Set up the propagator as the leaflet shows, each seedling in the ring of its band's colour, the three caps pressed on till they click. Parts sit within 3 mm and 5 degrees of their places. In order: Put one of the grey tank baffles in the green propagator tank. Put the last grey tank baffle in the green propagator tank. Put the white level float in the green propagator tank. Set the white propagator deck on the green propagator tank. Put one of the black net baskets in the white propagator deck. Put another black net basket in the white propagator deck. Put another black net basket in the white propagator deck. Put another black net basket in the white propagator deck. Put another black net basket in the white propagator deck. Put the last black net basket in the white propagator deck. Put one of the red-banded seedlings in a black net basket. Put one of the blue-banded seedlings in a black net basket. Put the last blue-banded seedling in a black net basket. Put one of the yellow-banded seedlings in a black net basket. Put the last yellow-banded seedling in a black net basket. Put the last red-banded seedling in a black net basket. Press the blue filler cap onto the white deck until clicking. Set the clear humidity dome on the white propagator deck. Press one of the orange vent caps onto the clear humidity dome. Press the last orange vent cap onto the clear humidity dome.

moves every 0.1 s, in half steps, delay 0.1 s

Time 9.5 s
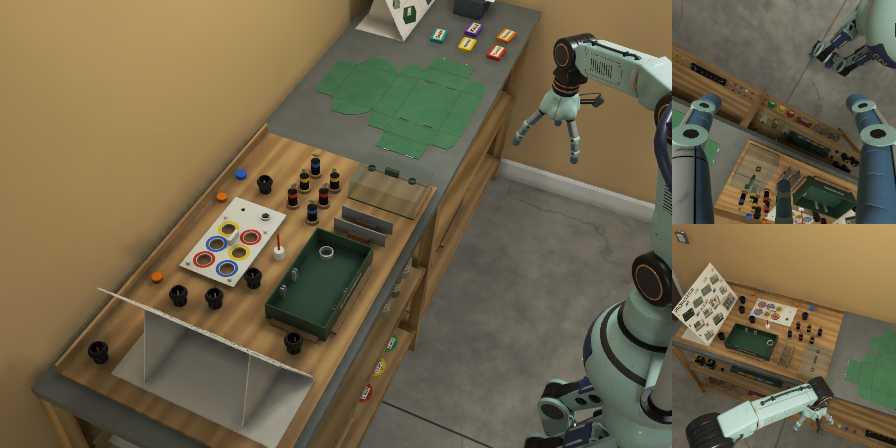C546 R638786599500600500454500411142t500418647i571541647m429541647e668705520

hold
R500492500
R498476502e502478500
R498462502500500502500e502456502
R496462502e502448504
R496480500500500498500e500462504
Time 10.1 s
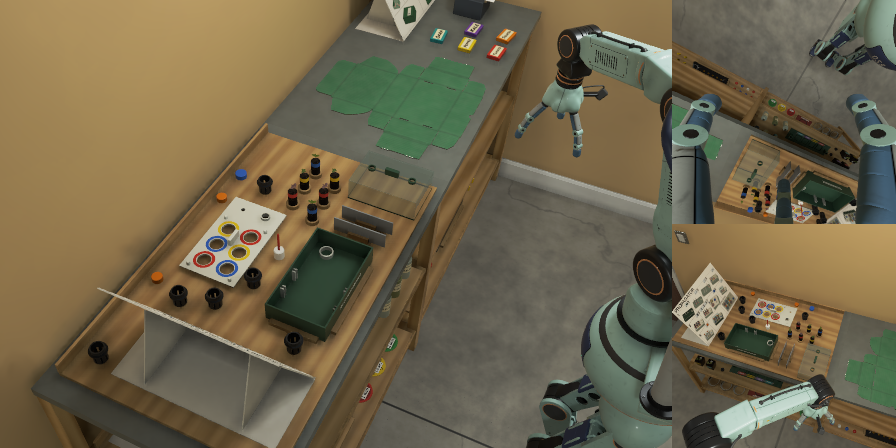C546 R638779600499600500454499411142t500418647i571541647m429541647e668700520

R502496498
hold
hold
R504496500500500500500
R498498502
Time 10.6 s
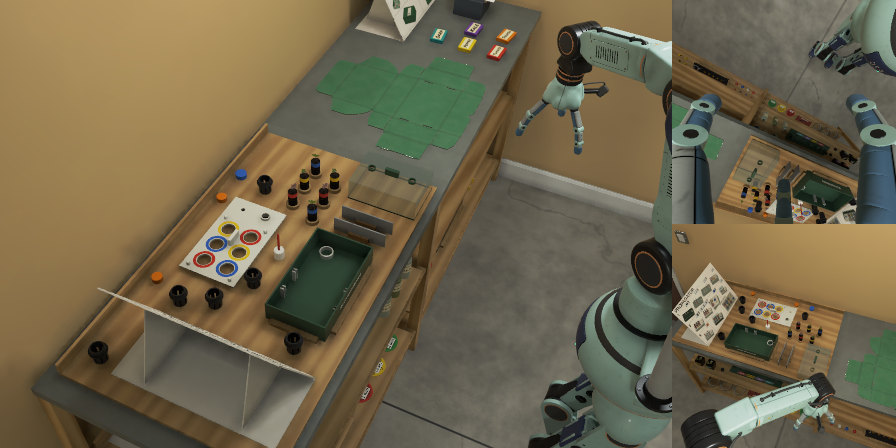C546 R638778599500600500454500411142t500418647i571541647m429541647e668696520

R498502502t500505500i496498500m504498500
R507514509
R516530518t500510500i492495500m508495500
R526550531500498500500t500510500i490494500m510494500
R533568545t500509500i491495500m509495500
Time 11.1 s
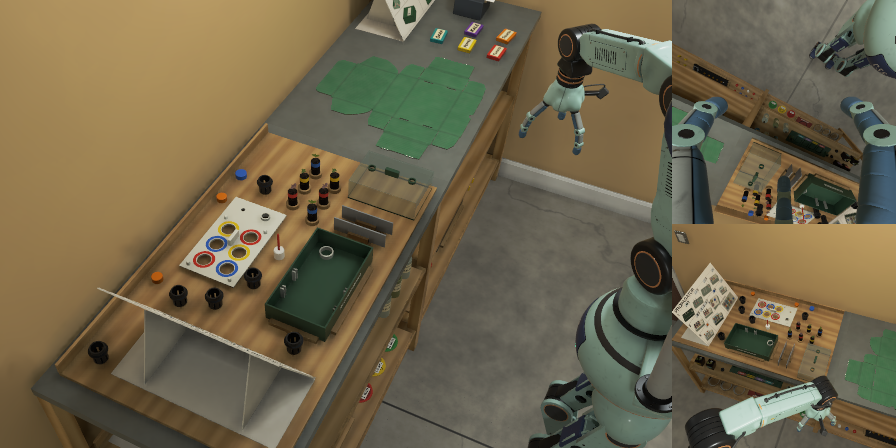C546 R640783602500600500455500411131t500427647i564537647m436537647e668696523

R538578552500498500500t500507500i491495500m509495500
R540582552t500505500i491495500m509495500
R537586546502498500500t500505500i491495500m509495500
R533590541502496500500t500506500i491495500m509495500
R524592532t500507500i491495500m509495500
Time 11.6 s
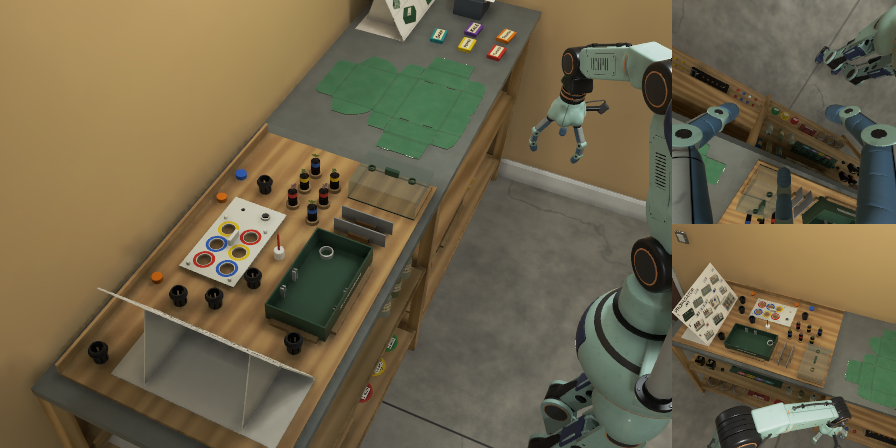C546 R650805615500600499457499410102t500438647i550529647m450529647e666701539

R516592520t500508500i490494500m510494500
R509572509t500508500i490494500m510494500
R502548502t500508500i490494500m510494500
R500524500t500508500i489494500m511494500
R500508500t500510500i489494500m511494500
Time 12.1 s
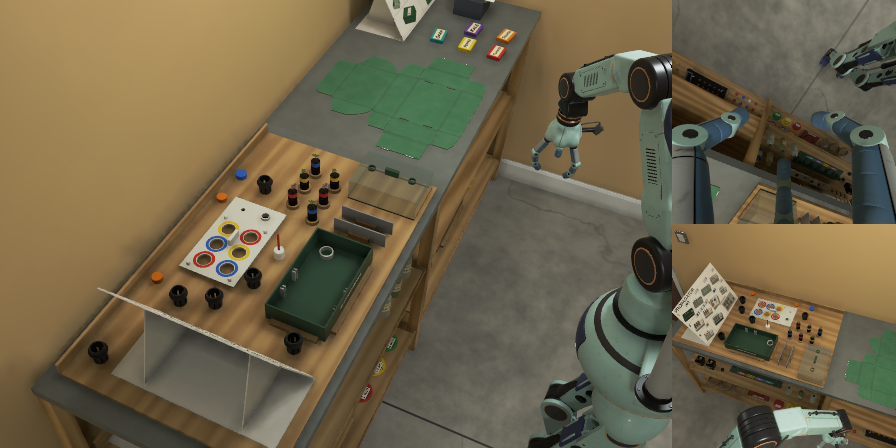C546 R654825619500600499457499410069t500451647i534520647m466520647e664708552

Rt500512499i489493499m511493499
Rt500512499i489493499m511493499
Rt500513500i495497500m505497500
Rt500512500i496498500m504498500
Rt500511500i497499500m503499500 B503502500
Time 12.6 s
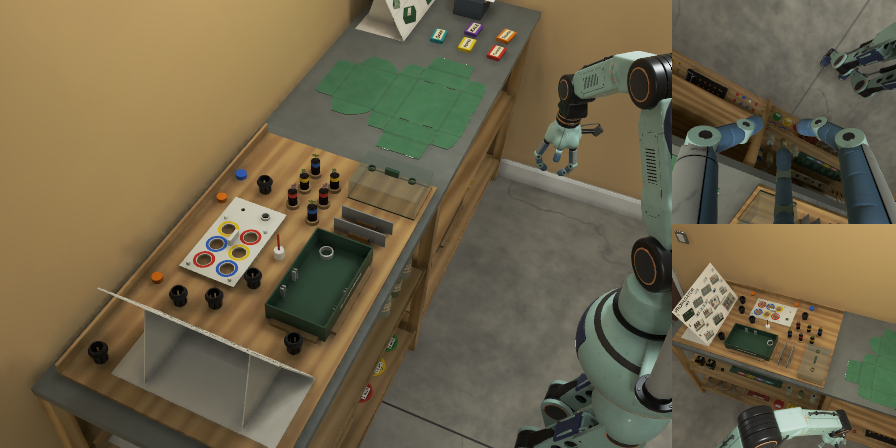C546 R654825619500600499457500410037t500470647i522512647m478512647e664708552

Rt500504499i492496498m508496498 B506506500
Rt500502500i498499500m502499500 B510510500
Rt500505498i494496497m506496497 B513513500
Rt500514495i486492492m514492492 B516516501
Rt500499500i501500500m499500500 B519519501
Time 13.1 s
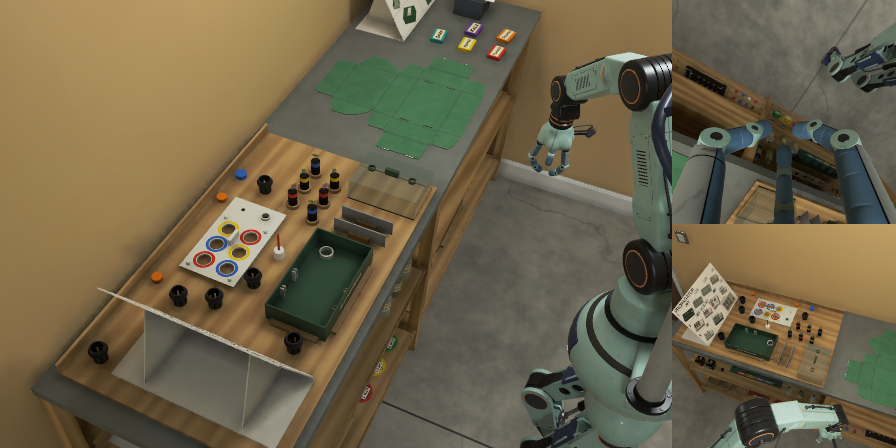C546 R646825617500600499457500410016t500481644i513507643m487507643e657708549

Rt500502500i497498499m503498499 B523522500
Rt500495503i510506505m490506505 B526524500
B528527501
B530530501
B532531501
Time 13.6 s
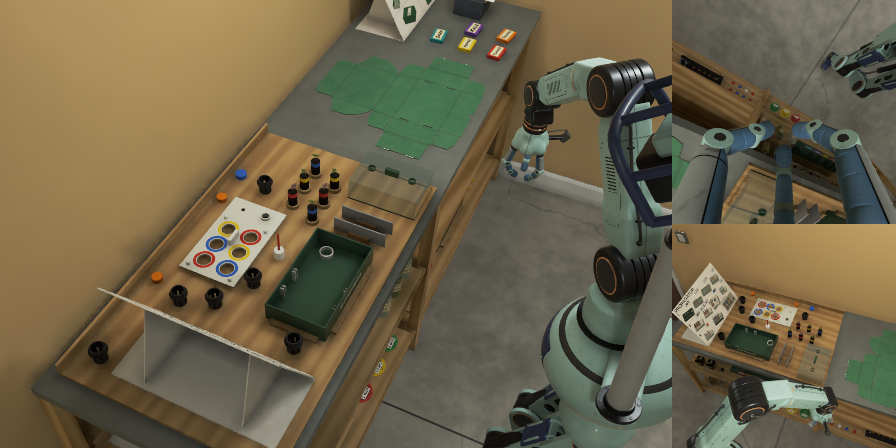C546 R626825611500600499458499409026t500479646i518511646m482511646e638708543

B534533501
B537535501
B538536501
B539538501
B539539500
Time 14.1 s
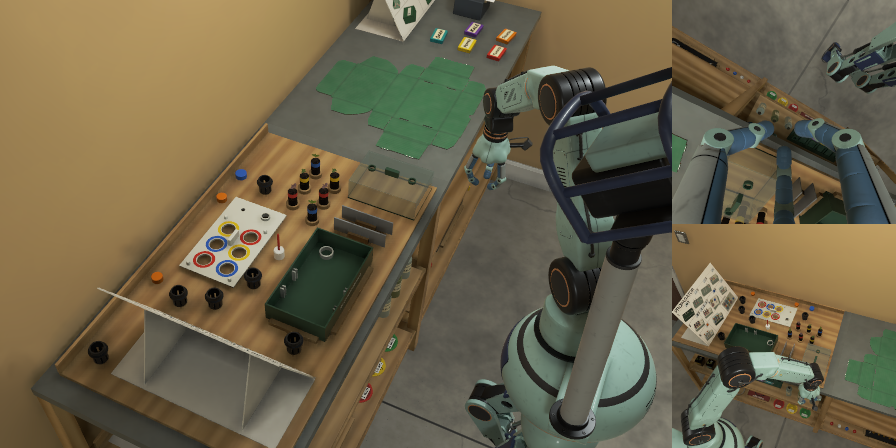C546 R602825603500600499458500409028t500478646i519511647m481511647e616708537

B539539500
B540538501
B540538501
B539538501
B538538501
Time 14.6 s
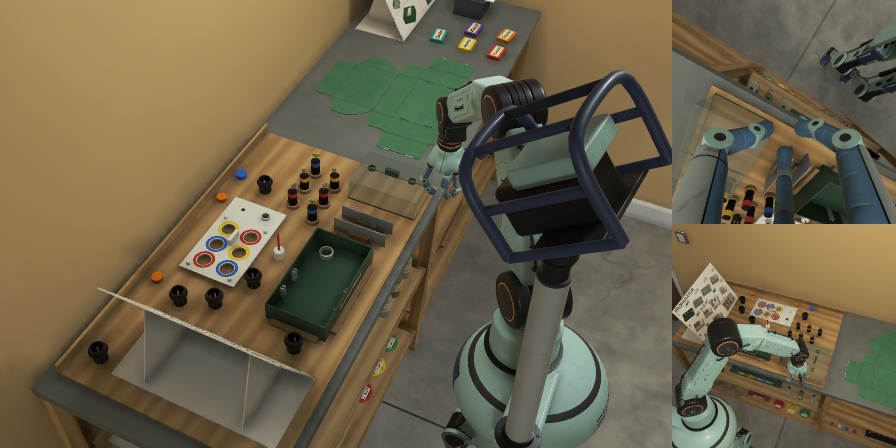C546 R573825594500600499458500409028t500478646i519511647m481511647e587708527

B538537501
B537535501
B535534501
B532531501
B531530501
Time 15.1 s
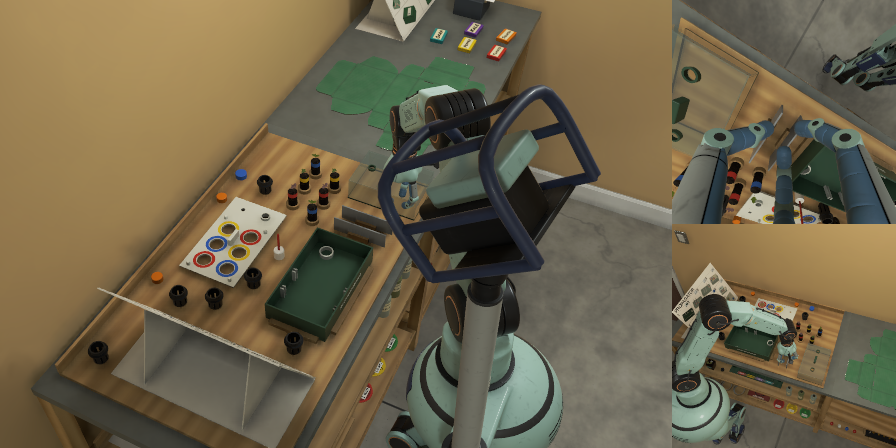C546 R546825585500600499458500409028t500478646i519511647m481511647e560708518

B528527500
B525524500
B522522501
B520519501
B517516500
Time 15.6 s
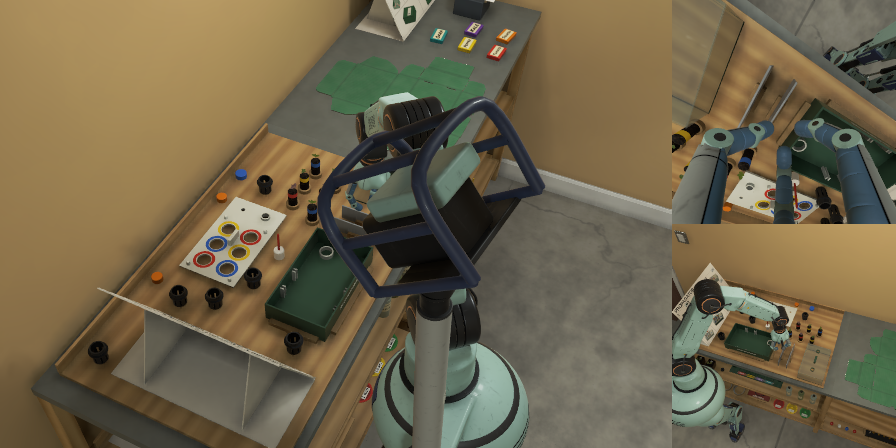C546 R525825578500600500459500409028t500478646i519511647m481511647e537708511

B513513500
B509510500
B506506500
hold
hold
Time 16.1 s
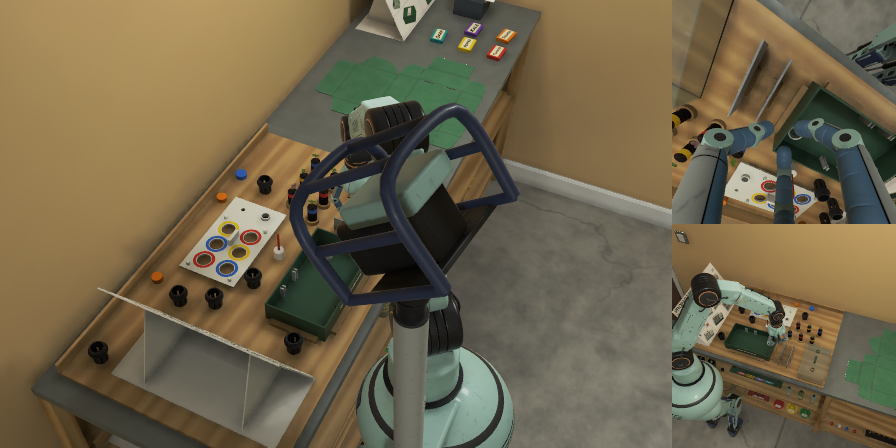C546 R519825576500600500459500409028t500478646i519511647m481511647e532708509

hold
hold
hold
hold
hold
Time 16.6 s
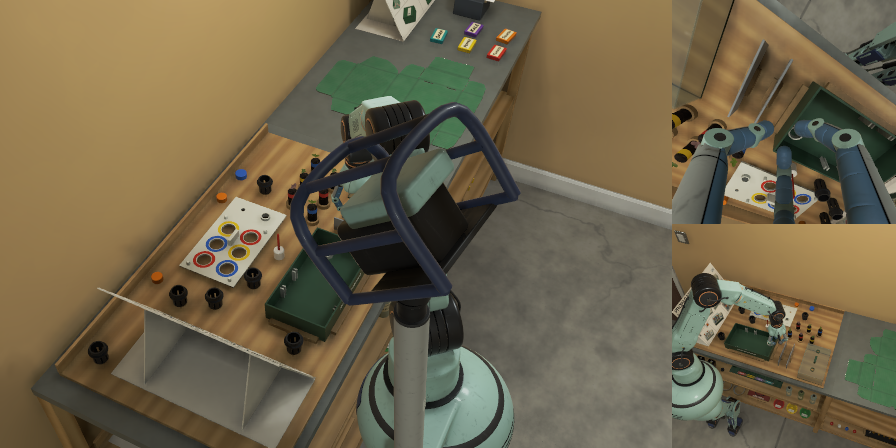C546 R519825576500600500459500409028t500478646i519511647m481511647e532708509

R500500500
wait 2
R505510508
R512524515
R521538524500502500500
R525544527
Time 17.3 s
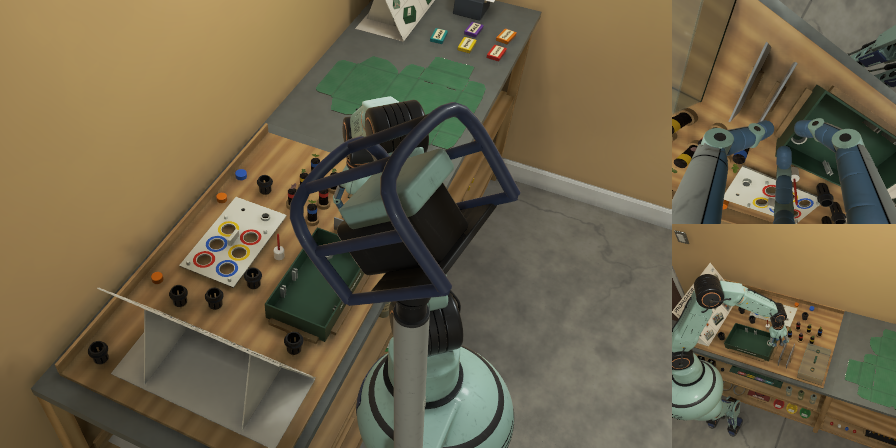C546 R521828578500600499459500409028t500478646i519511647m481511647e532710511

R521540524502502500500
R514530519
R507516509
hold
hold
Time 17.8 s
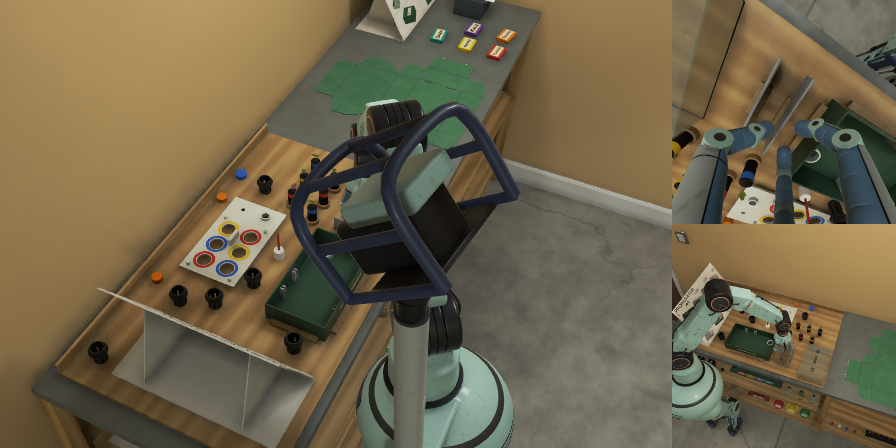C546 R525836583500600500457500410028t500478646i519511647m481511647e532715519

hold
R498512498
R496528496500502500500
R491544495
R492548497t500504500i496497500m504497500
R496540498
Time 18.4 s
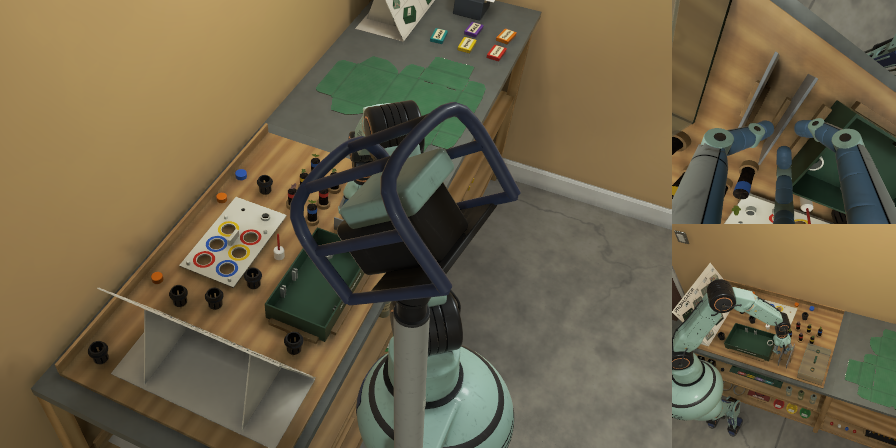C546 R524843582500600500457500410028t500478646i519511647m481511647e531717521

R498528498t500504500i496497500m504497500
R500514498t500503499i495497498m505497498
R500504500t500499500i499500500m501500500
Rt500504498i494497497m506497497
Rt500503501i497499501m503499501
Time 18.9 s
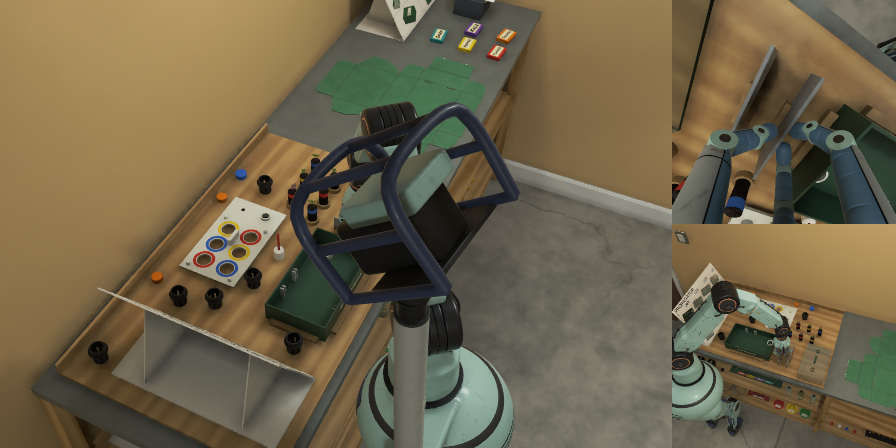C546 R524848582500600500457500410016t500483646i514508646m486508646e530721524

hold
Rt500502501i498499501m502499501
Rt500504500i496498500m504498500
Rt500505500i496497500m504497500
Rt500499500i496497500m504497500
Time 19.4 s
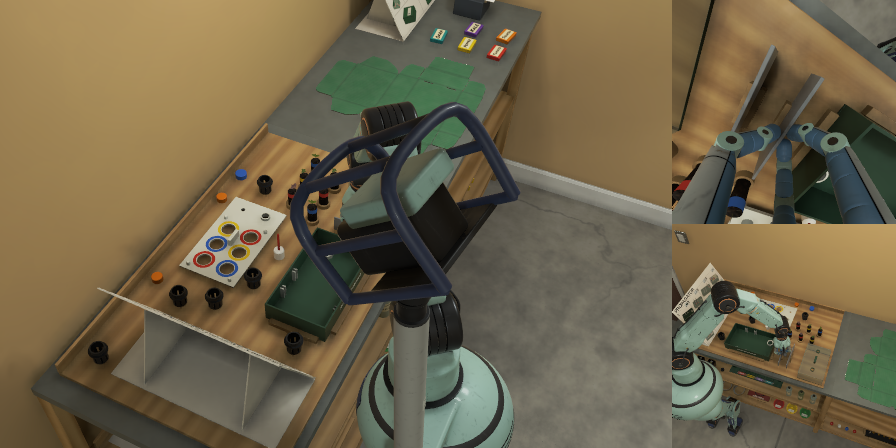C546 R524848582500600500457500410007t500488647i509506647m491506647e530721524

Rt500499500i495497500m499500500
Rt500505498i496497498m504497498
Rt500512495i490494493m511494493
Rt500517492i484490487m518490488
Rt500517491i483489486m518489487
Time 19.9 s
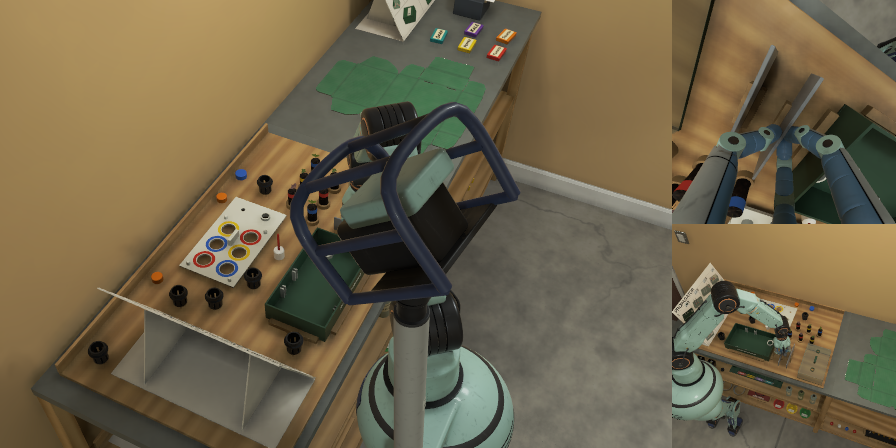C546 R524848582500600500457500410002t500489647i506505646m493505646e530721524

Ri483489487
hold
hold
R500484500
R500468500
R500454496
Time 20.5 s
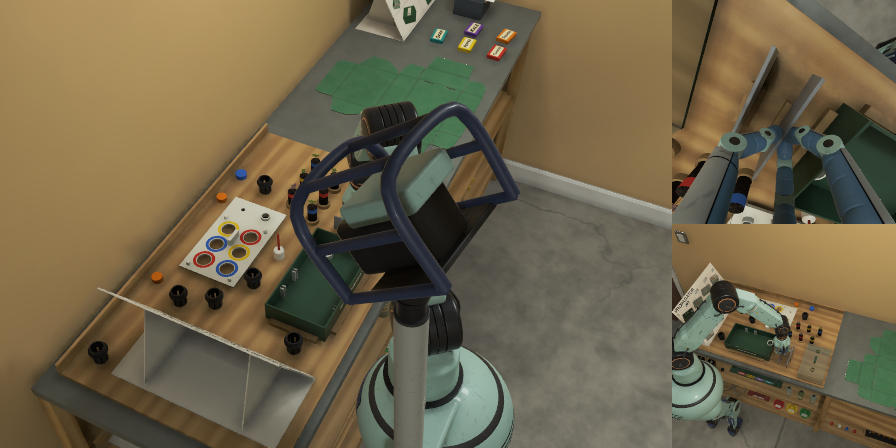C546 R524845582500600500457500410000t500490647i505504646m494504646e531719522

R495448489
R482440468
R470442447
R460452428
R455468418
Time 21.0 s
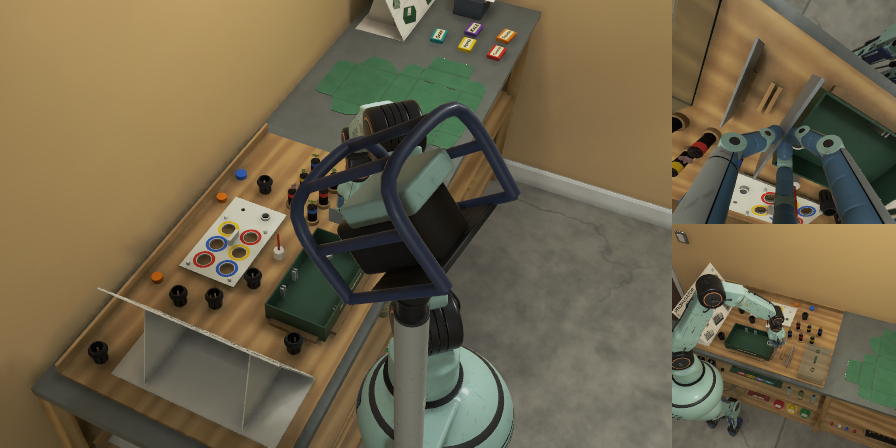C546 R519831574500600501457501410000t500490647i505504646m494504646e531711512

R452482415
R452490413
R452496411
R452498411
R450500411
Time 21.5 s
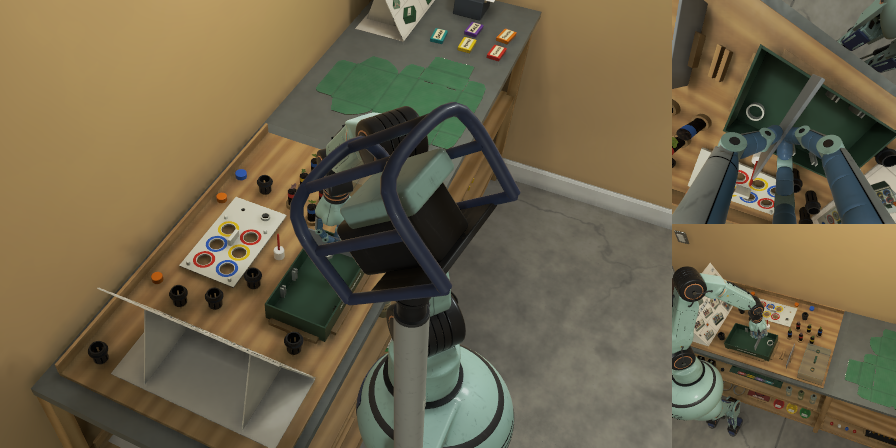C546 R506827550501600501457501410000t500490647i505504646m494504646e528702495

R450502413498500502500
R452506415
R457510424
R468514443
R480516464
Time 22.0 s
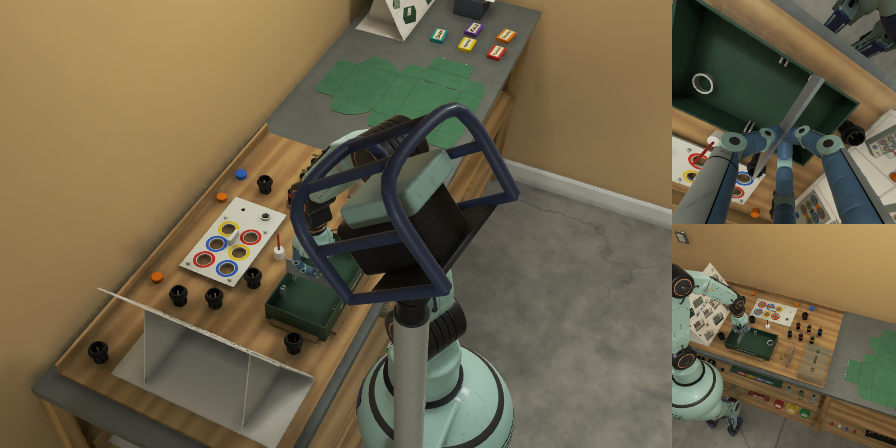C546 R493829527500600501457501410000t500490647i505504646m494504646e526699483

R490512483
hold
hold
hold
R500506500502500500500
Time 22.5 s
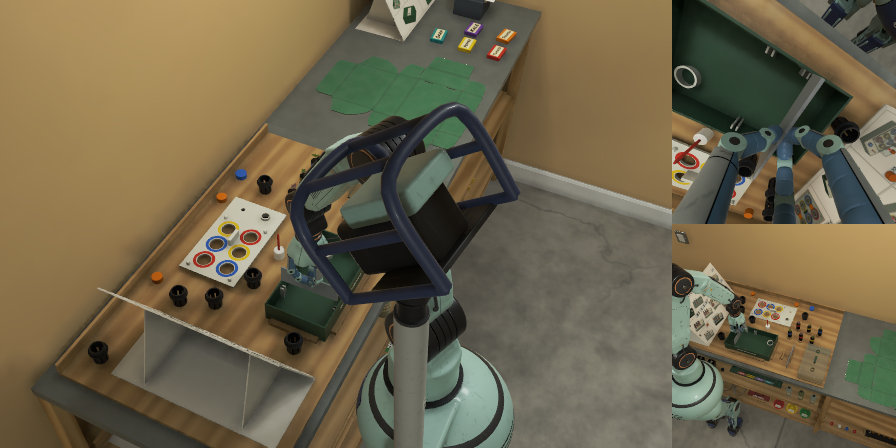C546 R491831524500600500457500410000t500490647i505504646m494504646e525699483

R498512500504500500500
R498518500506500499500
R500520500506500499500
R502520500504500500500
R500520498
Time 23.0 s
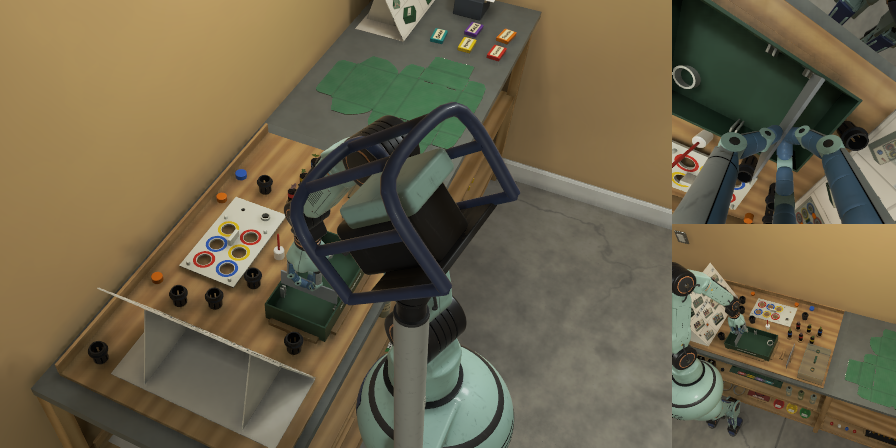C546 R491835524501600505457504410000t500490647i505504646m494504646e522700484

R500512500
R500504500
R500500500
hold
hold
R500502500502500498500
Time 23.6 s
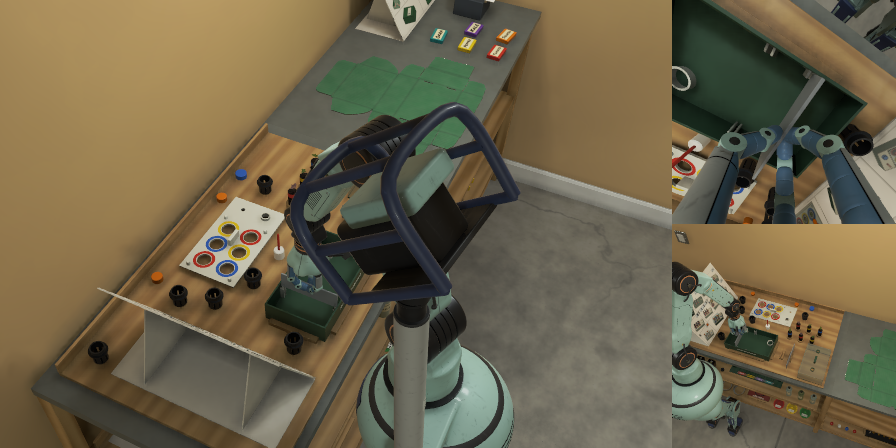C546 R491837524501600505457505410000t500490647i505504646m494504646e521701485

R500504500
R498508500
R500510500
R500510500
R500510500
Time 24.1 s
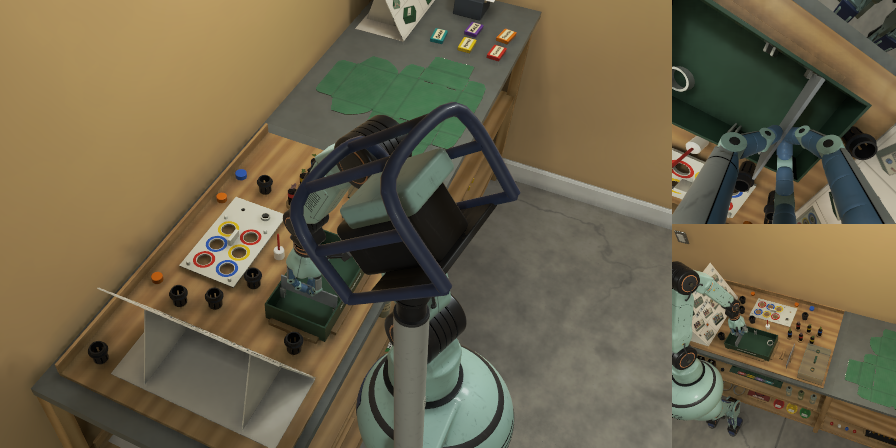C546 R491839524502600506457506410000t500490647i505504646m494504646e520702486

R500512500
R500512500
R500512500
R500510500
R500510500
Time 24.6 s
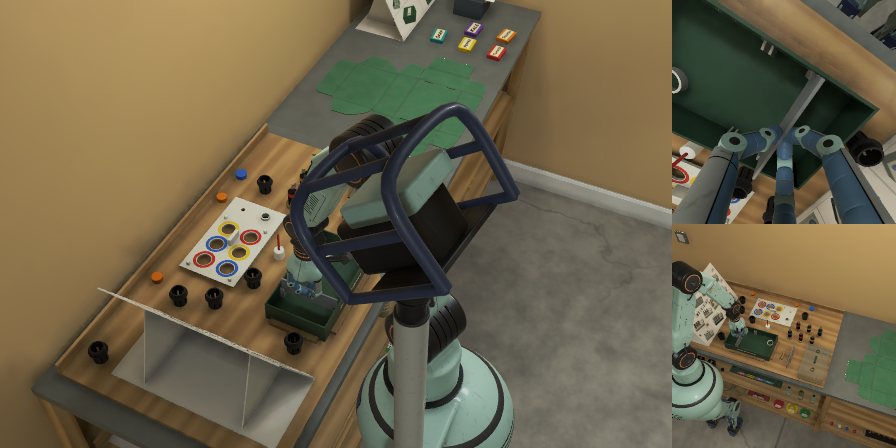C546 R491842524502600506457506410000t500490647i505504646m494504646e518703489

R500510500
R500512498
R500512498
R500510500
R502510502
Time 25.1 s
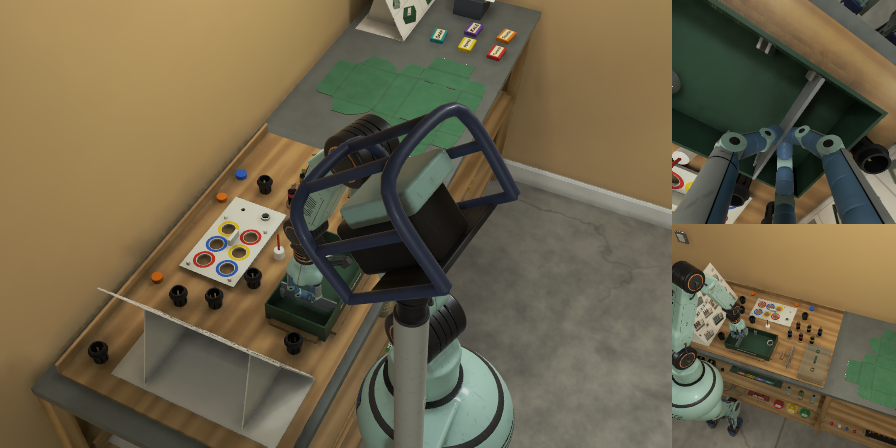C546 R491845524502600506457506410000t500490647i505504646m494504646e515705491

R502512500
R500510500
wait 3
Rt500509496i490494494m510494494
Rt500501500i499499500m501499500
R500500500t500498500i502501500m498501500
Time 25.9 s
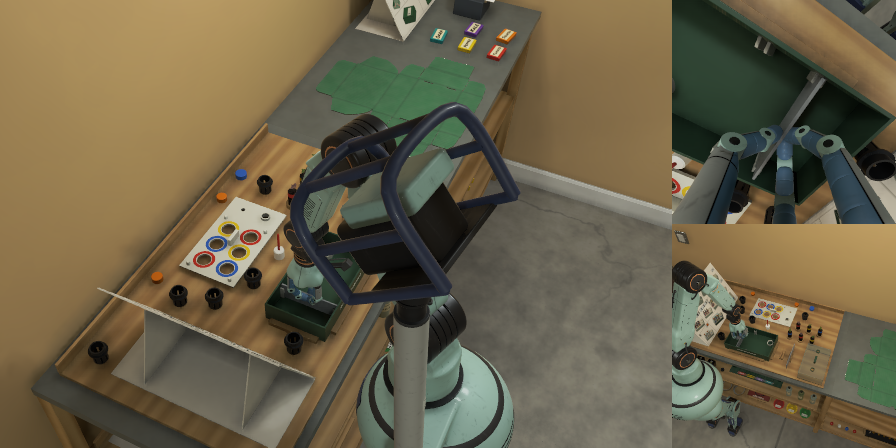C546 R491847524502600506457506410002t500489647i506505646m494505646e514706492

Rt500496500i503502500m497502500
Rt500495499i506503499m495502499
R500500500t500496499i505502500m495502500
Rt500499500i505501501
hold
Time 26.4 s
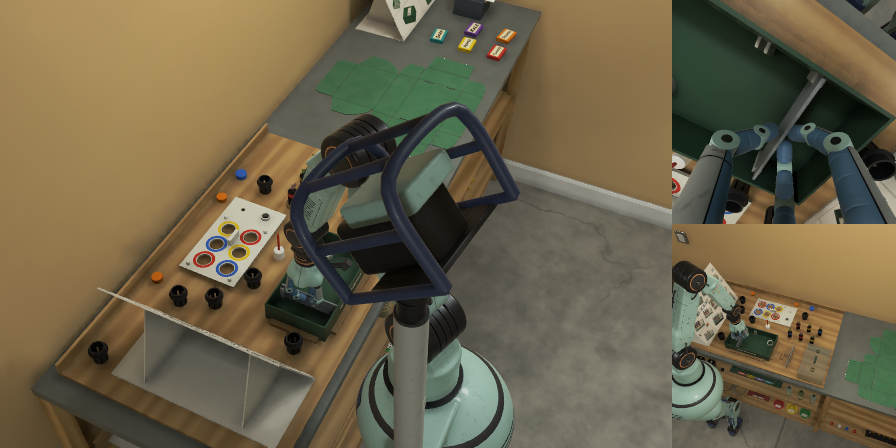C546 R491847524502600506457506410013t500484646i511508646m489507646e514706492

R500492500
R500476500i501500500
R503468506
R510468517
R520472538t500499500i501501500m498500501
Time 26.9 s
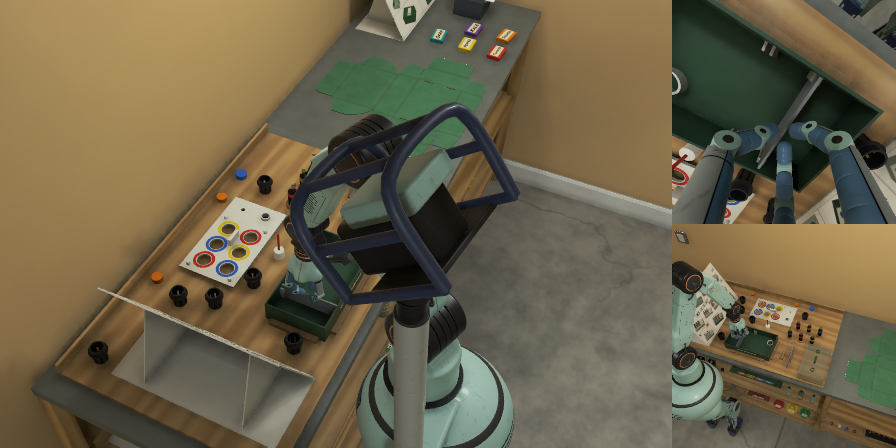C546 R492842525501600506457506410015t500484647i513507647m487508646e517703489

R535478567
R548484587498500498500t500498500i502501500m498501500
R551486595
R551488597498500500500t500498500i502501500m498501500
R553492597m498501500
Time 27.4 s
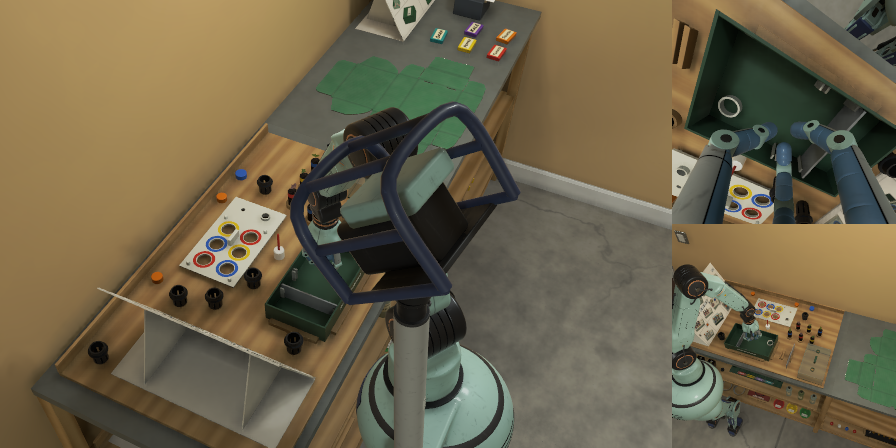C546 R504836548501600503457503410019t500482647i515509647m485509646e524704497

R555492599t500498500i502501500m498501500
R553492599500500498500
R553494597498500498500t500498500i502501500m498501500
R553496597498500500500
R553498597t500498500i502501500m498501500
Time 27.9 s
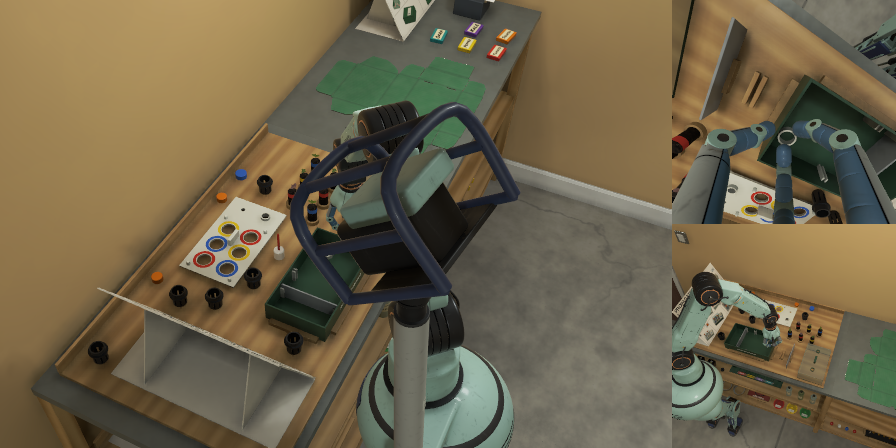C546 R518835572501600501457501410024t500480647i517510647m483510646e529709509

R548502593500500500500i501501500
R543506580i501501500m499501500
R530512557
R518512534
R507506513
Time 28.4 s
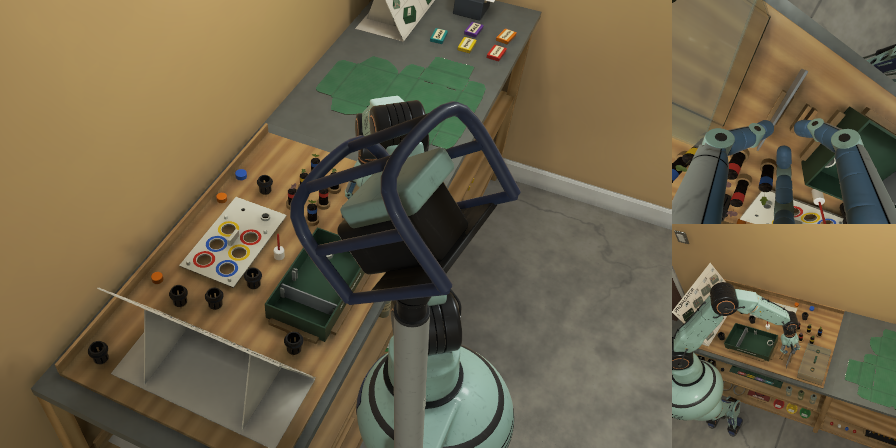C546 R529836593500600500457500410027t500478647i519511647m481511647e534719523

hold
R498500498500500500500
hold
R500500500
R500506500
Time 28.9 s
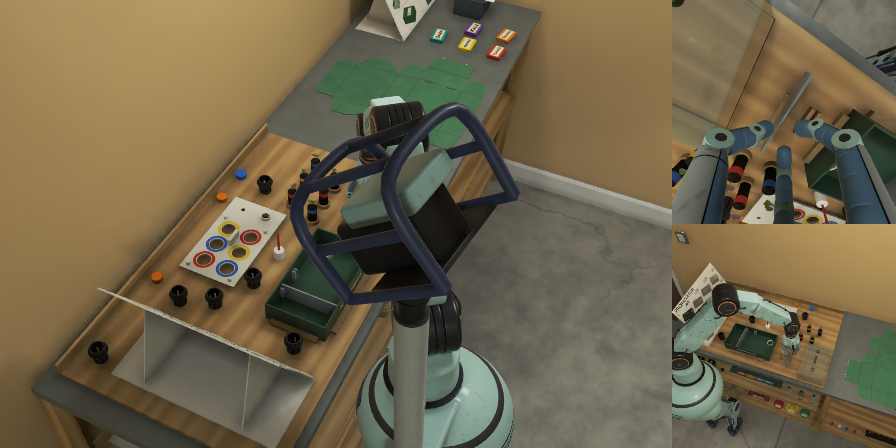C546 R529837593500600500457500410028t500478647i519511647m481511647e534720525

R500518500
R498532500
R498544500
R500544500t500505500i495497500m504497500
R500534500
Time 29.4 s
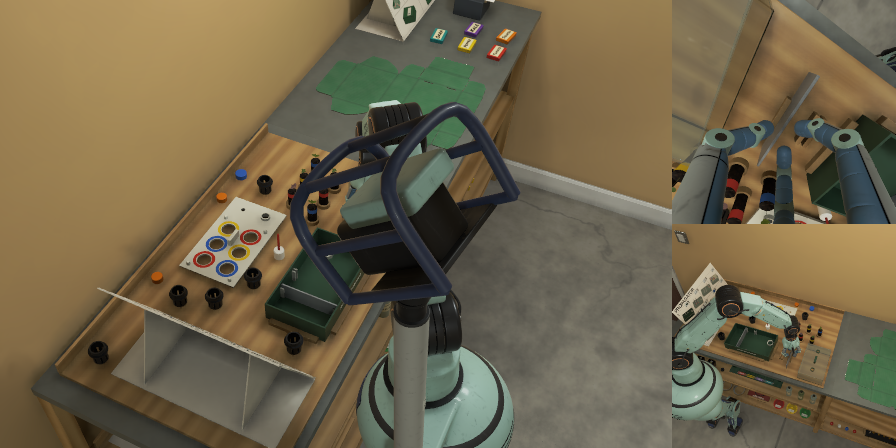C546 R529844594500600500457500410027t500478647i519511647m481511647e534723528

R500520500t500501500i499499500m501499500
R500508500t500505498i494497497m506497497
R500502500t500501500i499499500m501499500
Rt500505500i496498500m503498500
Rm502499501
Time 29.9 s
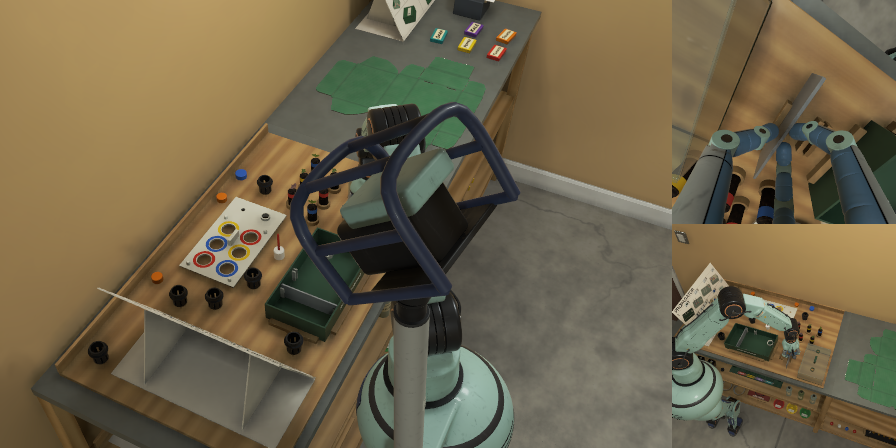C546 R529848594500600500457500410015t500484646i513508646m486508646e533726530

Rt500505500i496498500m503498500
Rt500505500i496498500m504498500
Rt500505500i496498500m504498500
Rt500499500i496497500m500501500
Ri495496500m499500500
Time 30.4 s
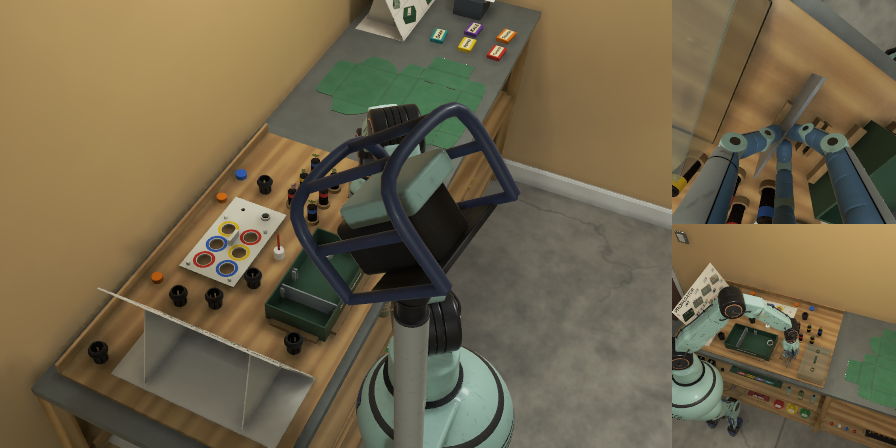C546 R529848594500600500457500410007t500489647i509507647m490507647e533726530

Rt500499499i495496499
Rt500506498i496497497m504497498
Rt500512495i490493492m512493494
Rt500517492i484490487m518490489
Rt500516491i483488487m516490489
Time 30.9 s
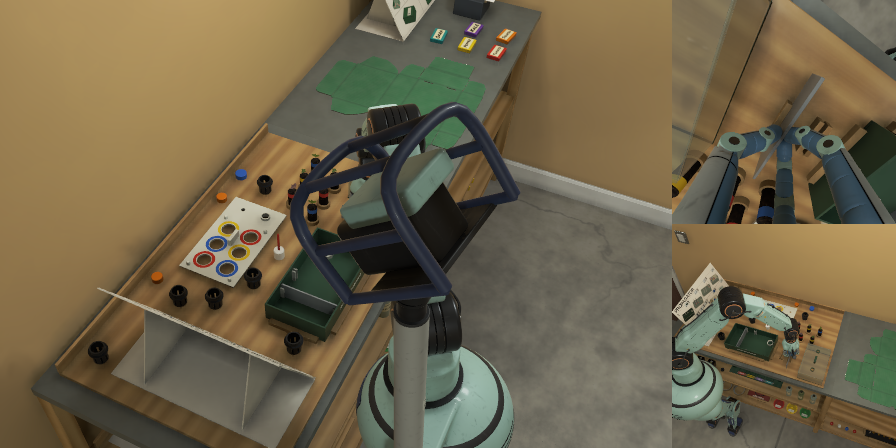C546 R529848594500600500457500410002t500490647i505505646m492505645e533726530

Rm516490489
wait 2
R500484500i484489488
R500468498
R495454490
R487448477
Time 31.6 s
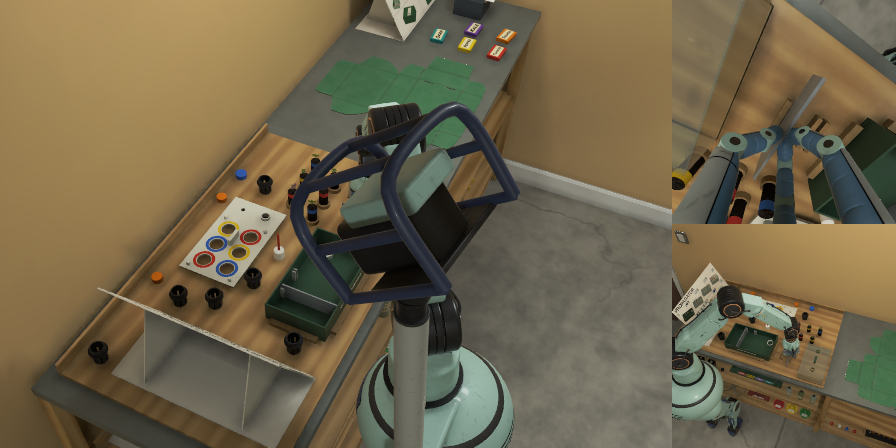C546 R529844593500600500457501410000t500490646i505505646m493505645e534722527

R472450451
R458460426
R450470413
R450478407
R450484407
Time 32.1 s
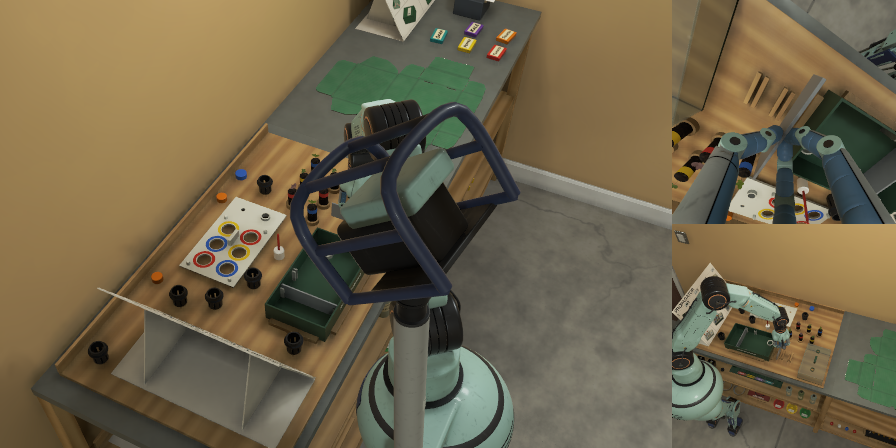C546 R520833579500600501457501410000t500490646i505505646m493505645e531712514

R448486407
R447490405
R448492407
R450496411
R453500417
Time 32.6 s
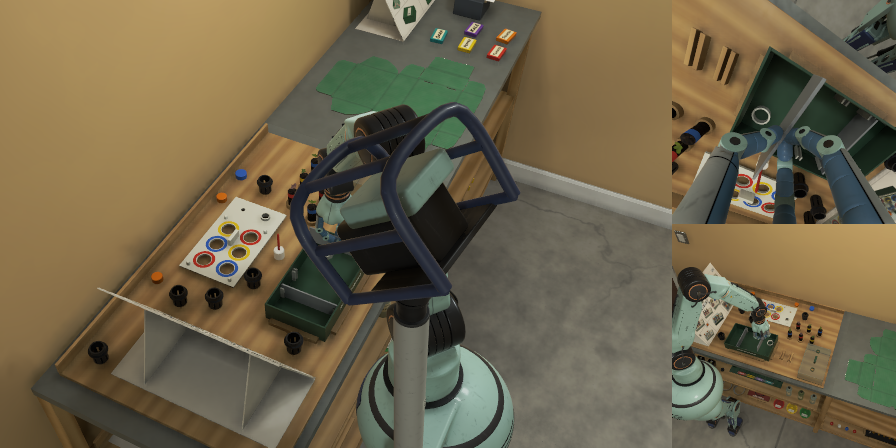C546 R506830553501600501457501410000t500490646i505505646m493505645e527703497

R465508437
R475512458
R488510481
hold
R500500500
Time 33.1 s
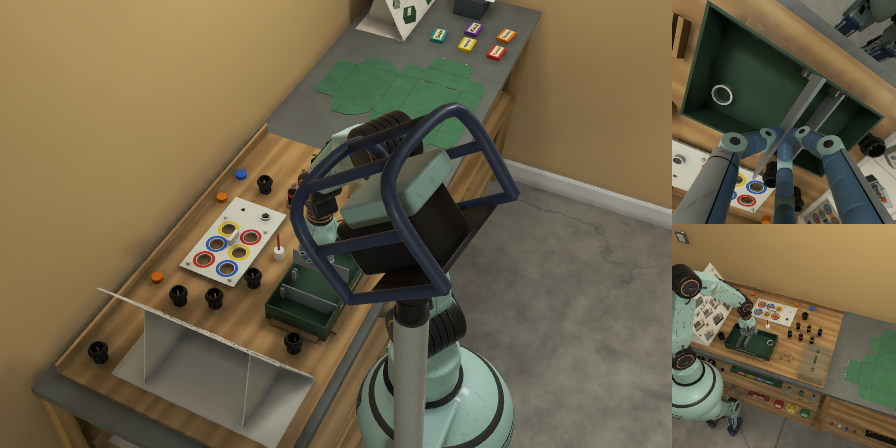C546 R498831538501600501457501410000t500490646i505505646m493505645e525701490

hold
R500500500
R500506498502500500500
R498512498504500500500
R498516496506498497500
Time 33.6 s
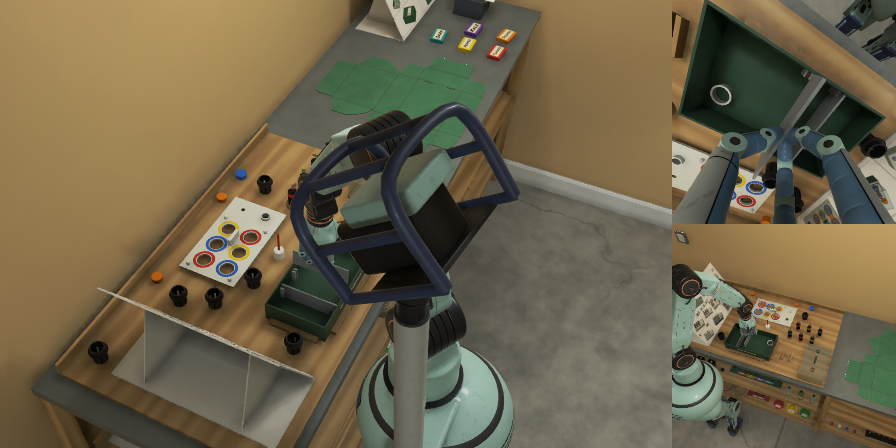C546 R498832538501600501457502410000t500490646i505505646m493505645e525701490

R500516496506498497500
R500518498504500500500
R500520500
R500514500
hold
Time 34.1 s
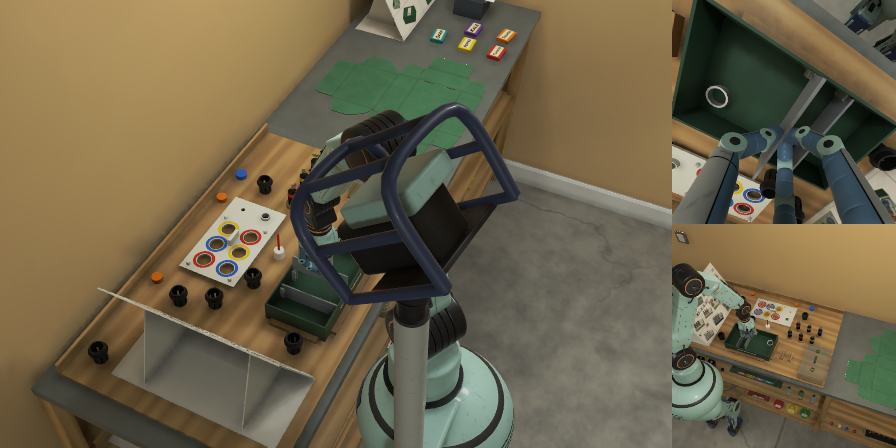C546 R498837538502600505457505410000t500490646i505505646m493505645e522703492

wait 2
R500502500
R500504500502500498500
R502508500
R502510500
R500510500
